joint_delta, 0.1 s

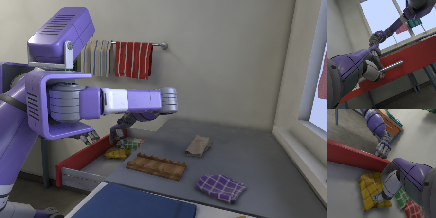R joints 127 25 -110 102 101 -35 -23, 462 60 731, 0 0 -100, -1 100 0, 48, tips 15 4 124, 15 90 125, 6 44 74, -10 40 66. L joints 32 49 -14 92 141 -68 -94, 403 178 697, 5 -78 -62, -26 59 -77, 0, tips 14 -45 123, 21 -55 125, 4 -51 123, -12 -48 120. Torso joints 264. Base. Camera -189 -773 1157, 76 62 -21, 64 -76 6

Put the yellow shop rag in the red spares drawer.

R498501499500498501499501t500500500i500500500m500500500r500500500 L499502501502501500501500t501485494i499509497m501502500r500500500 B500500500
